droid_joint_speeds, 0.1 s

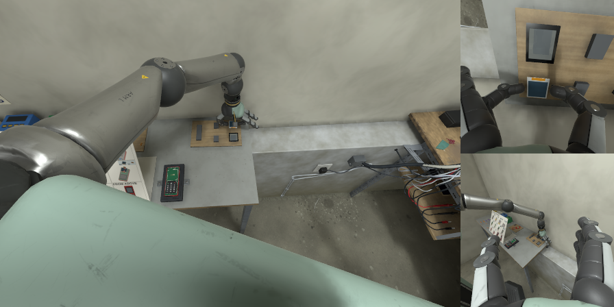R joints -21 60 62 129 -60 46 167, 400 -292 553, 42 90 -15, 91 -42 2, 126, tips 0 -75 145, 23 74 147, 0 74 147, -23 74 147. L joints 72 11 -105 35 -63 5 47, 659 193 20, 3 -2 -100, -35 94 -3, 37, tips 0 29 129, 23 -102 129, 0 -27 131, -23 -103 129. Torso joints 842. Base. Head 19 60. Camera 118 20 752, 47 16 -87, 32 -95 0

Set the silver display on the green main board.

[0.00, 0.00, 0.00, 0.01, 0.00, 0.00, 0.01, 0.00, 0.000, 0.000, 0.000, 0.000, 0.000, 0.000, 0.000, 0.000, 0.000, 0.000, 0.000, 0.000, -0.02, -0.01, -0.01, -0.04, 0.02, 0.01, -0.02, 0.70, 0.000, 0.000, 0.000, 0.000, 0.000, 0.000, 0.000, 0.000, 0.000, 0.000, 0.000, 0.000, 0.000, 0.000, 0.000, 0.00, 0.00, 0.00]
